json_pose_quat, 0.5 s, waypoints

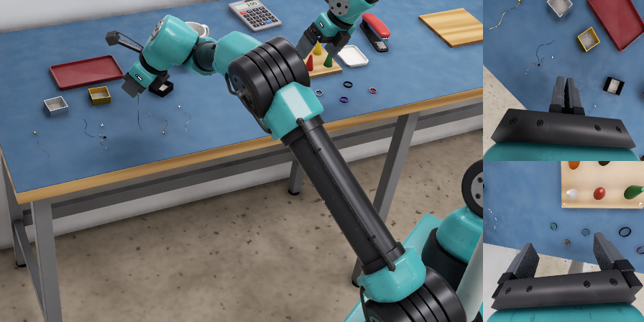R 570 -395 136, 34 14 -93, -32 -91 -26, 94. L 818 12 119, 50 10 -86, 21 -98 1, 4. Camera -116 1078 1162, 38 -65 -66, -81 -57 9
{"right": {"position": [0.570, -0.395, 0.136], "rotation": [0.105, -0.964, 0.185, -0.158], "gripper": 0.094}, "left": {"position": [0.818, 0.012, 0.119], "rotation": [0.025, -0.958, -0.105, -0.265], "gripper": 0.004}}

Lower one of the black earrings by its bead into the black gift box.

{"left": {"position": [0.833, -0.041, 0.147], "rotation": [0.012, -0.959, -0.058, -0.276], "gripper": 0.000}}
